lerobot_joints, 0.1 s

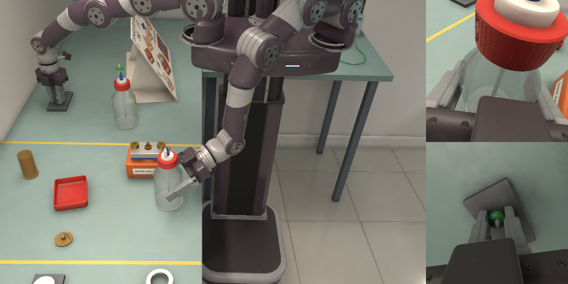R joints 105 95 5 28 -1 52 -90, -80 -716 32, -1 1 -100, -25 -97 -1, 23. L joints -51 78 29 65 -11 -60 2, 386 -282 71, 43 -82 -38, -88 -47 1, 84. Torso joints 906. Base. Camera 1201 -173 888, -78 2 -63, -1 100 4
{"right_j1.pos": 104.8, "right_j2.pos": 94.5, "right_j3.pos": 4.9, "right_j4.pos": 28.4, "right_j5.pos": -0.5, "right_j6.pos": 52.3, "right_j7.pos": -90.2, "right_grip.pos": 25, "left_j1.pos": -51.3, "left_j2.pos": 78.2, "left_j3.pos": 29.2, "left_j4.pos": 65.1, "left_j5.pos": -11.4, "left_j6.pos": -60.4, "left_j7.pos": 2.0, "left_grip.pos": 89, "t1.pos": 905.6, "forward.pos": 0.0, "left.pos": 0.0, "turn_left.pos": 0.0}

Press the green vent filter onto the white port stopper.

{"right_j1.pos": 104.8, "right_j2.pos": 93.8, "right_j3.pos": 5.4, "right_j4.pos": 29.0, "right_j5.pos": -0.5, "right_j6.pos": 52.0, "right_j7.pos": -90.2, "right_grip.pos": 0, "left_j1.pos": -51.4, "left_j2.pos": 78.2, "left_j3.pos": 29.2, "left_j4.pos": 65.1, "left_j5.pos": -11.3, "left_j6.pos": -60.5, "left_j7.pos": 1.9, "left_grip.pos": 78, "t1.pos": 905.7, "forward.pos": 0.0, "left.pos": 0.0, "turn_left.pos": 0.0}
